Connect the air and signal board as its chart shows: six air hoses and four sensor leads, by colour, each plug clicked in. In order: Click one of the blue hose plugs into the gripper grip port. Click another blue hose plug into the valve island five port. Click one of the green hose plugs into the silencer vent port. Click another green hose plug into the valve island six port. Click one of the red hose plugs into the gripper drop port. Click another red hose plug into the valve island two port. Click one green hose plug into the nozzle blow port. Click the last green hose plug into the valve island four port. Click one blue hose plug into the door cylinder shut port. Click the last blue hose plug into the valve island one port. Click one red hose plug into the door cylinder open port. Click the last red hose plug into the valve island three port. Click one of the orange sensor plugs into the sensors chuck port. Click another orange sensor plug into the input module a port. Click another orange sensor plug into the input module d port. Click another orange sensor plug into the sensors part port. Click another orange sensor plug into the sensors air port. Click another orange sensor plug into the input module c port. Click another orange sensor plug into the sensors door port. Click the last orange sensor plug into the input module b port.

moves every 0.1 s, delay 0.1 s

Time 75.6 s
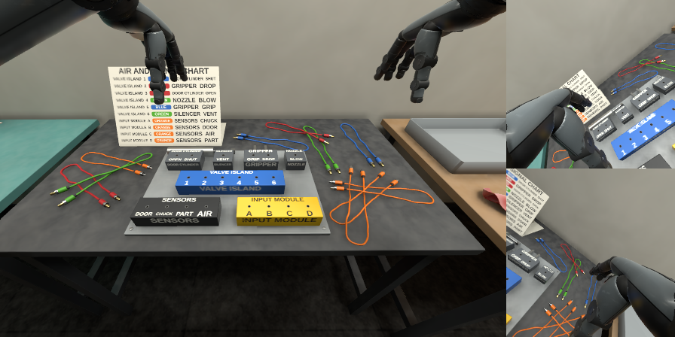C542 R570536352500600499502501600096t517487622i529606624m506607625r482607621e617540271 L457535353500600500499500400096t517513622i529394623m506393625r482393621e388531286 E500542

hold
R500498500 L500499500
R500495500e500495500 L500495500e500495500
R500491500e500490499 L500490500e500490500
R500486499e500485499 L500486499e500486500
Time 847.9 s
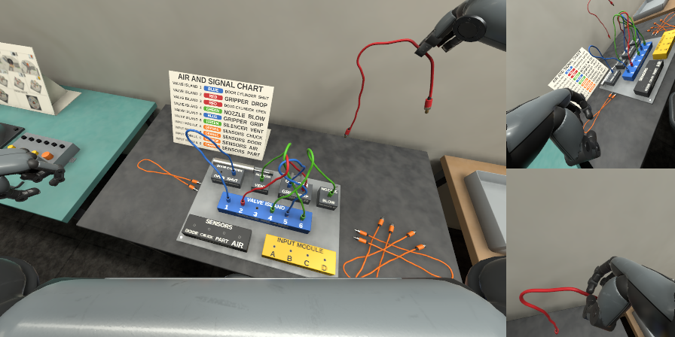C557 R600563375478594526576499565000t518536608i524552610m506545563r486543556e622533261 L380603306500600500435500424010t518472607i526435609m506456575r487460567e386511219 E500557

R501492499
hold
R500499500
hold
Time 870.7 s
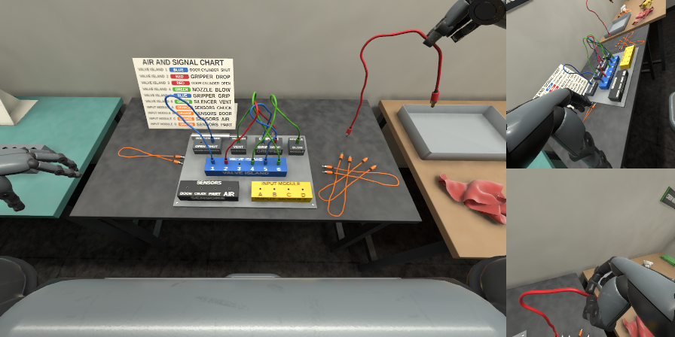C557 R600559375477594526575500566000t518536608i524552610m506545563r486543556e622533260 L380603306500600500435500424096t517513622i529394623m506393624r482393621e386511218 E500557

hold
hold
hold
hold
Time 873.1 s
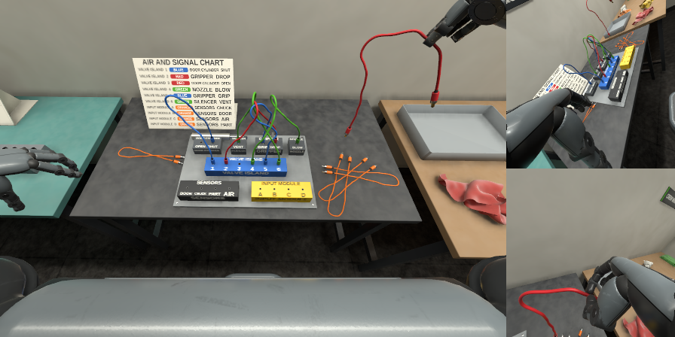C557 R600559375477594526575500566000t518536608i524552610m506545563r486543556e622533260 L380603306500600500435500424096t517513622i529394623m506393624r482393621e386511218 E500557

hold
hold
hold
hold
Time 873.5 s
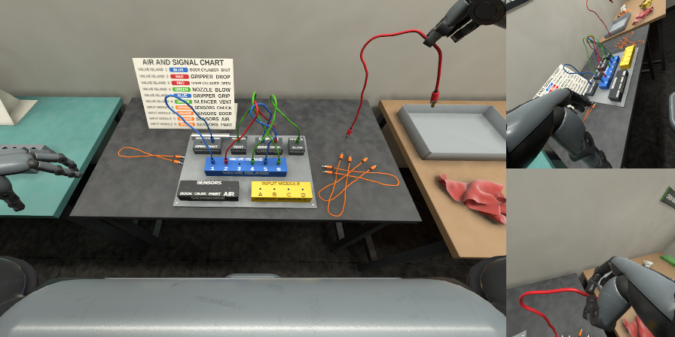C557 R600559375477594526575500566000t518536608i524552610m506545563r486543556e622533260 L380603306500600500435500424096t517513622i529394623m506393624r482393621e386511218 E500557

hold
hold
hold
hold
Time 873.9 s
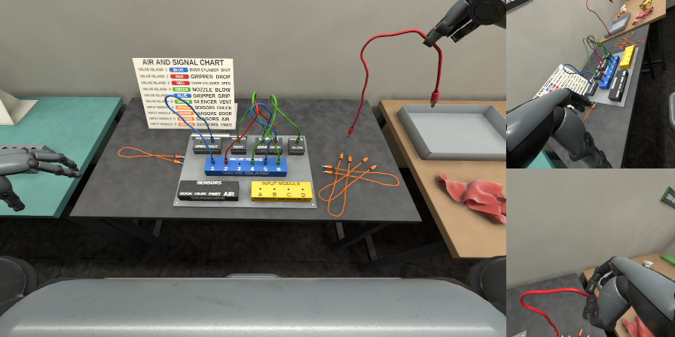C557 R600559375477594526575500566000t518536608i524552610m506545563r486543556e622533260 L380603306500600500435500424096t517513622i529394623m506393624r482393621e386511218 E500557

hold
hold
hold
hold
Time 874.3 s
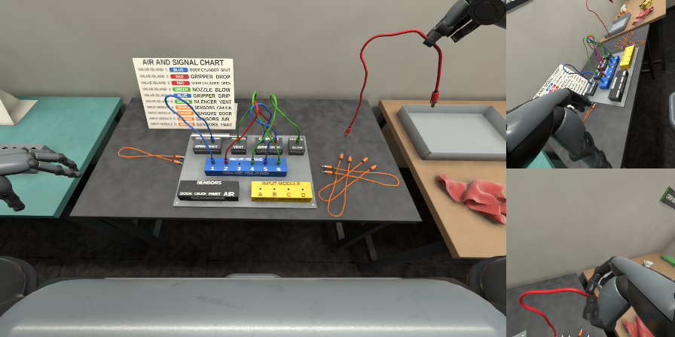C557 R600559375477594526575500566000t518536608i524552610m506545563r486543556e622533260 L380603306500600500435500424096t517513622i529394623m506393624r482393621e386511218 E500557

hold
hold
hold
hold
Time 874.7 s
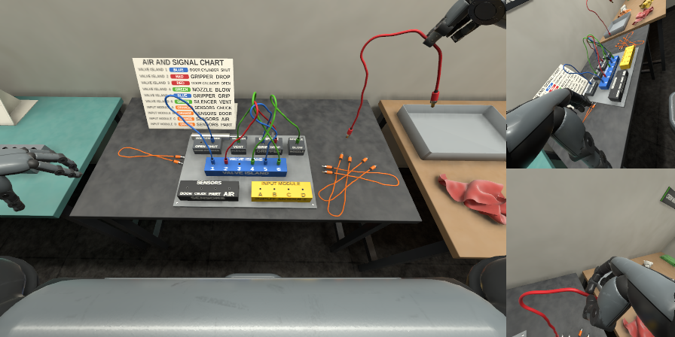C557 R600559375477594526575500566000t518536608i524552610m506545563r486543556e622533260 L380603306500600500435500424096t517513622i529394623m506393624r482393621e386511218 E500557

hold
hold
hold
hold
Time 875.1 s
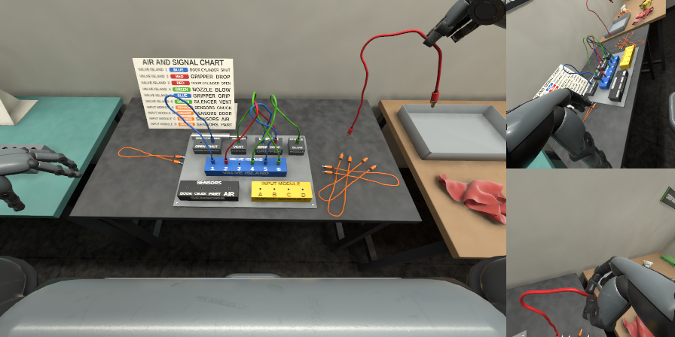C557 R600559375477594526575500566000t518536608i524552610m506545563r486543556e622533260 L380603306500600500435500424096t517513622i529394623m506393624r482393621e386511218 E500557

hold
hold
hold
hold
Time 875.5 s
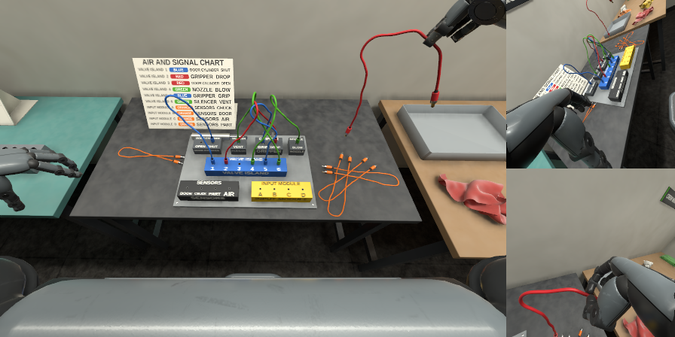C557 R600559375477594526575500566000t518536608i524552610m506545563r486543556e622533260 L380603306500600500435500424096t517513622i529394623m506393624r482393621e386511218 E500557

hold
hold
hold
hold
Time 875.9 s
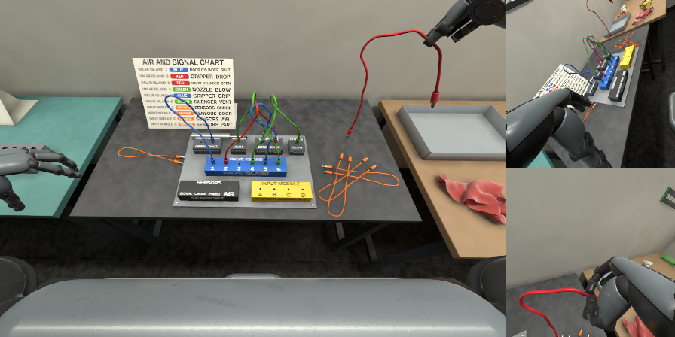C557 R600559375477594526575500566000t518536608i524552610m506545563r486543556e622533260 L380603306500600500435500424096t517513622i529394623m506393624r482393621e386511218 E500557

hold
hold
hold
hold
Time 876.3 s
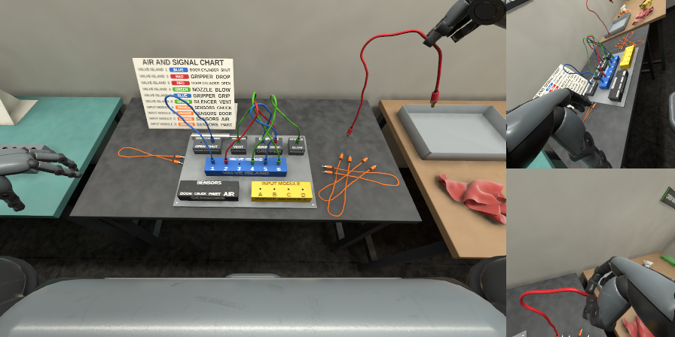C557 R600559375477594526575500566000t518536608i524552610m506545563r486543556e622533260 L380603306500600500435500424096t517513622i529394623m506393624r482393621e386511218 E500557

hold
hold
hold
hold
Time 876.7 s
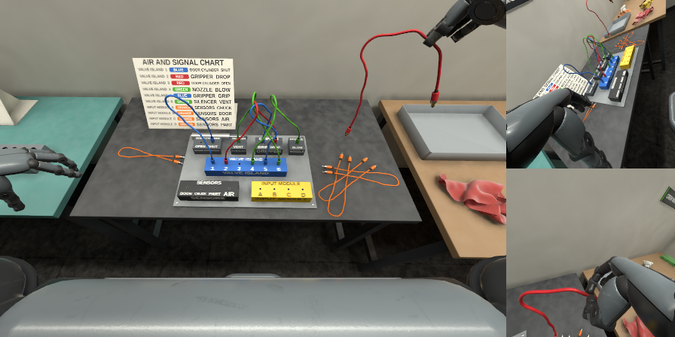C557 R600559375477594526575500566000t518536608i524552610m506545563r486543556e622533260 L380603306500600500435500424096t517513622i529394623m506393624r482393621e386511218 E500557

hold
hold
hold
hold
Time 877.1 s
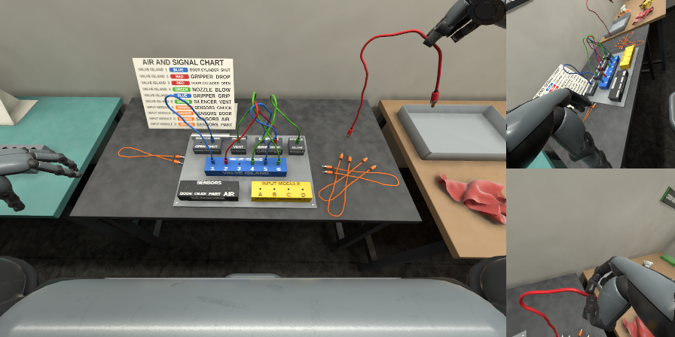C557 R600559375477594526575500566000t518536608i524552610m506545563r486543556e622533260 L380603306500600500435500424096t517513622i529394623m506393624r482393621e386511218 E500557

hold
hold
hold
hold
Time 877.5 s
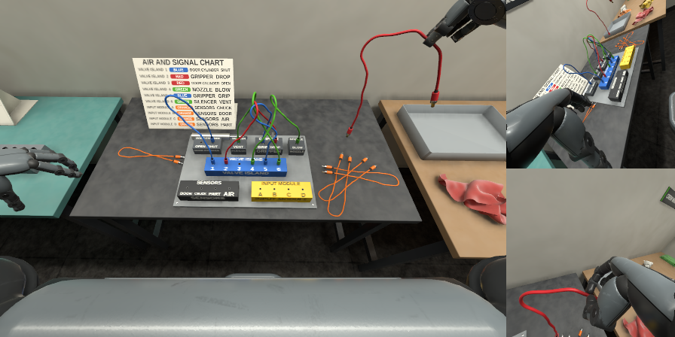C557 R600559375477594526575500566000t518536608i524552610m506545563r486543556e622533260 L380603306500600500435500424096t517513622i529394623m506393624r482393621e386511218 E500557

hold
hold
R491498495500499500500 Lt500497501i500503501m500504500r500503500
R482497490500497500500 Lt500491502i499509501m500509500r501509500
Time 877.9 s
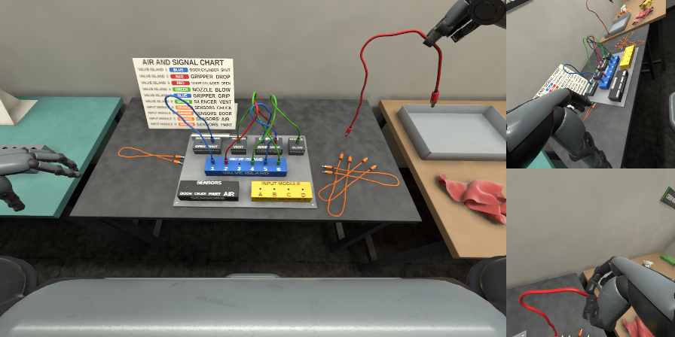C557 R600559375477594526575500566000t518536608i524552610m506545563r486543556e622533260 L380603306500600500435500424096t517513622i529394623m506393624r482393621e386511218 E500557

R479497487500496500500 Lt500489501i499511501m500512500r501512500
R479497487500497500500 Lt500489501i499512500m500512500r501511500
R479497488500497500500 Lt500488500i499512500m500512500r501511500
R477497488500496500500 Lt500488500i499512500m500512500r501511500
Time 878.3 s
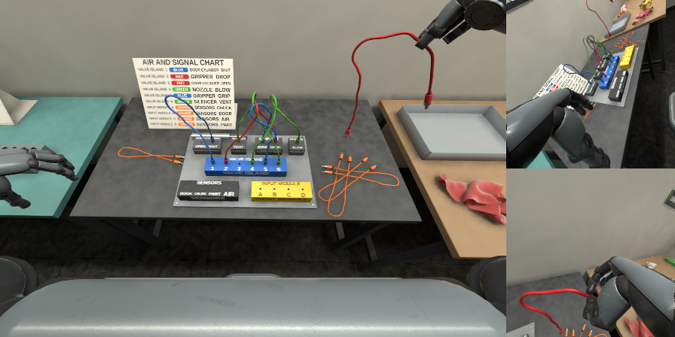C557 R592558370477594525572499569000t518536608i524552610m506545563r486543556e622531258 L380603306500600500435500424080t517502624i528406625m506405624r483405621e386511219 E500557

R469497485500495500500 Lt500488500i499512500m500512500r501511500
R462497481499494500500 Lt500489500i499512500m500512500r501512500
R458496478499493501500 Lt500489500i499512500m500512500r501512500
R459496479500494501500 Lt500490500i499512500m500512500r501512500
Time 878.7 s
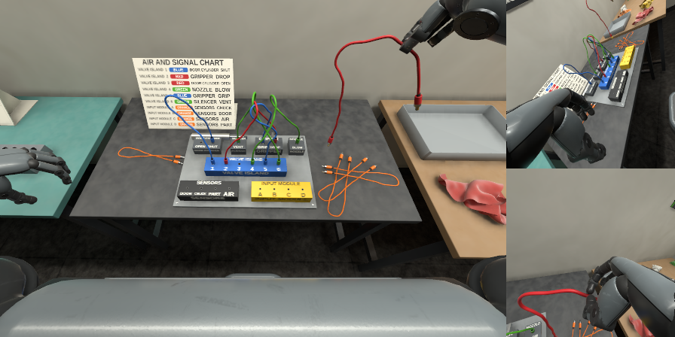C557 R578557364475594524567499574000t518536608i524552610m506545563r486543556e621530257 L380603306500600500435500424052t517488624i527420625m506420625r484419621e386511218 E500557

R475497487500496500500 Lt500491500i500505500m500505500r501507500e499505496
R492499496 Lt500492500i500505500m500505500r501506500e497510493
Lt500497499i500503499m500502499e497512491
Lt501486497i499511498m500507499e497512492
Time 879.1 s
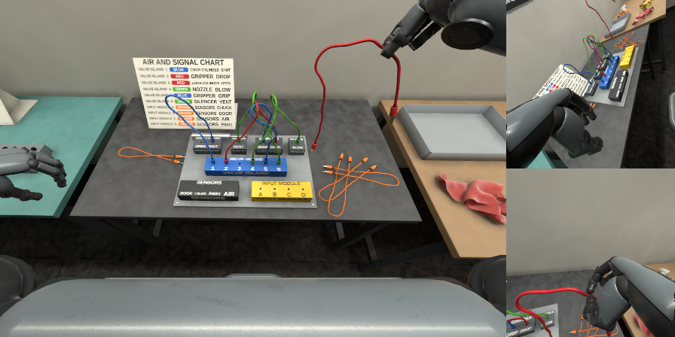C557 R567556358474594522562499578000t518536608i524552610m506545563r486543556e622529258 L380603306500600500435500424030t517477624i526430625m506430625r485430621e386514217 E500557

R495500497500499500500 L504503503500500501500t500498500i500501500m500502500e497511494
R478498489500497500500 L517512511502499502500t501489498i500505499m500502500
R462498483500495500500 L529521519504498504500t499504501i500495501m500498501
R456499483500493500500e496505520 L534524522504498505500
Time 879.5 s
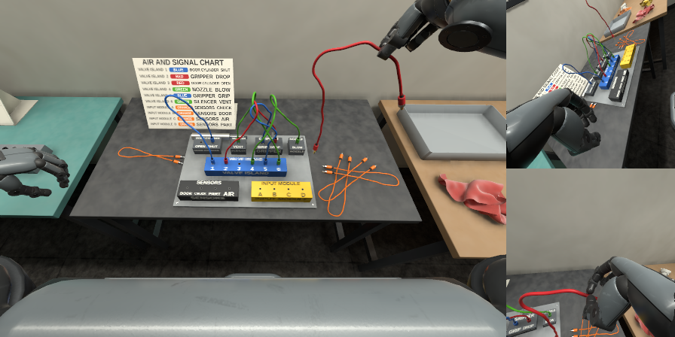C557 R563555356473594521561499580000t518536608i524552610m506545563r486543556e621530259 L383605309499600501436500424018t517470623i525436624m506434624r486432621e384518216 E500557

R457500485500493500500e495506523 L534523522504498504500
R463500488499495500500 L530519519504498503500t500503501
R469500490499496500500 L525516515503499503500
R472500491500496501500 L521515513503499503500
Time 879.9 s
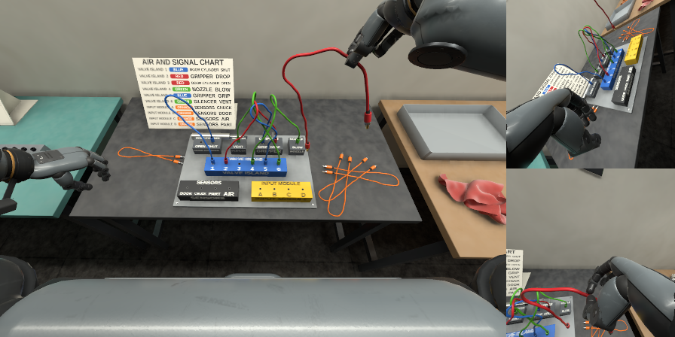C557 R545555349471594519553499585000t518536608i524552610m506545563r486543556e619533269 L397615317492600505438499421023t517473623i525433625m506433625r486432621e381515226 E500557

R477501492500496501500 L518512511503499502500
R482501494500497500500 L517509508
R484500495500497500500 L515508507502500501500
R484500495500497500500 L514509506502499501500
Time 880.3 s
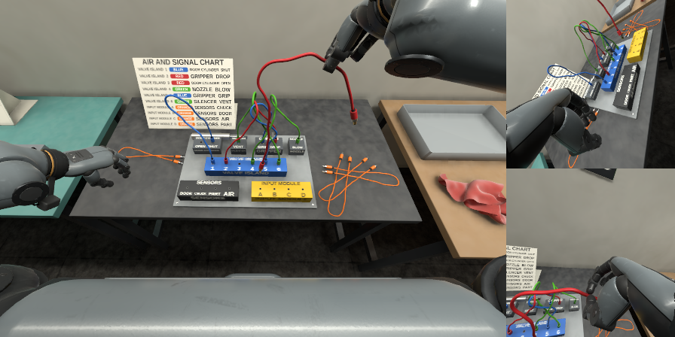C557 R534555346470594517549499587000t518536608i524552610m506545563r486543556e616535277 L404620323488599508439499421024t517474624i525433625m506433625r486432621e379514235 E500557

R483500495500498500500 L513508507502499501500
R479501494500497500500 L514510507503500503500
R471502493500496500500 L519514505504502504500
R466502492500495500500 L524516503505504505500
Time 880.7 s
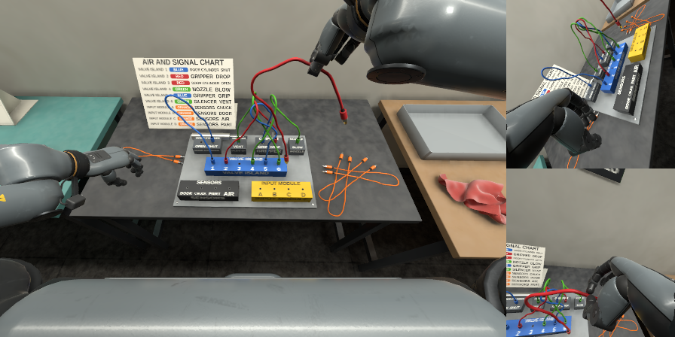C557 R526556344469594516545499589000t518536608i524552610m506545563r486543556e613537284 L410624326485598510440499420024t517474624i525433625m506433625r486432621e375523237 E500557

R463503492500494500500 L524516495506506507500
R463504492500495501500e475501526 L523515486507509507500
R462505491500495501500e473499525 L523515480509511507500
R459505489500494500500e469499526 L525517475510513508500
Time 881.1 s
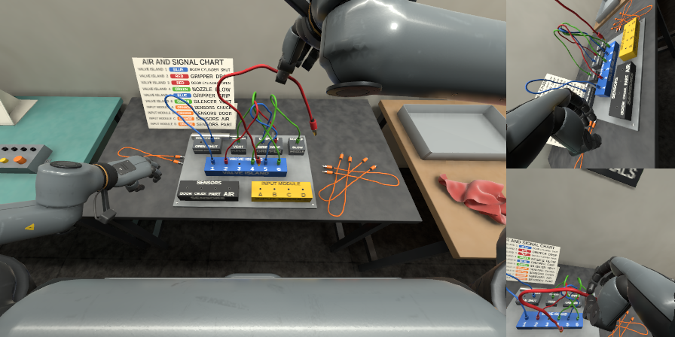C557 R511557340468594514538500592000t518536608i524552609m506545563r486543556e603538296 L420631324477595521433500425024t517474624i525433625m506433625r486432621e373529243 E500557

R456506487500493500500e467499525 L527518471511514508500
R455507488500493501500 L527518470512515507500
R456508487500493501500 L527518471513515507500
R456508486500493500500 L527518471513515506500
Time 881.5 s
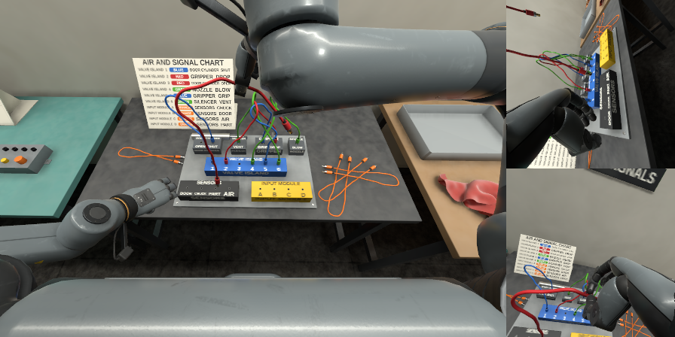C557 R492560335467594510529500596000t518536608i524552609m506545563r486543556e589538307 L431639313472587541420503440024t517474624i525433625m506433625r486432621e372533249 E500557

R459510486500493500500 L524516473512514505500e498528516
R463511485500494501500 L519513479510511504500
R467513485500495501500 L513509485507507502500
R473516488500496501500 L506503494503504501500
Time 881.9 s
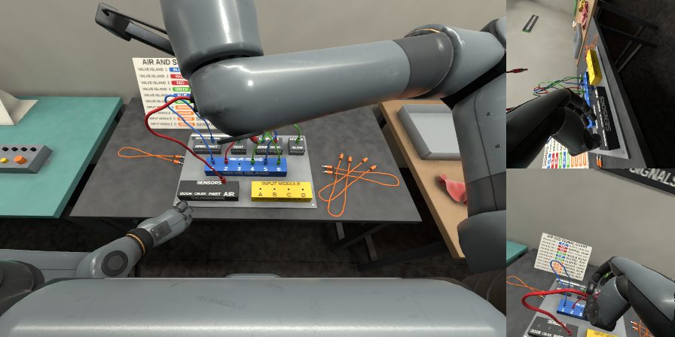C557 R473564329466594507519500598000t518535608i524552609m506545563r486543556e573538314 L441645302475575561409505458024t517474624i525433625m506433625r486432621e371545257 E500557

R477518490500496500500e479502504 L501501499
R479518491500496500500
R481516493500497501500
R484515496500497501500
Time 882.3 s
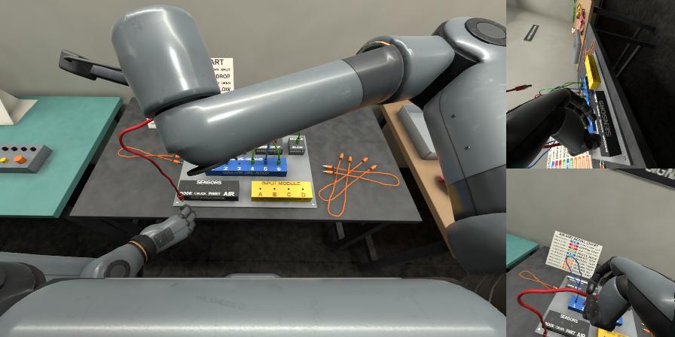C557 R462572325466594505514500599000t518535608i524552609m506545563r486543556e563539316 L443646301477573564408505462024t517474624i525433625m506433625r486432621e371546258 E500557

R489514501
R494513505
R498513508
R500513510
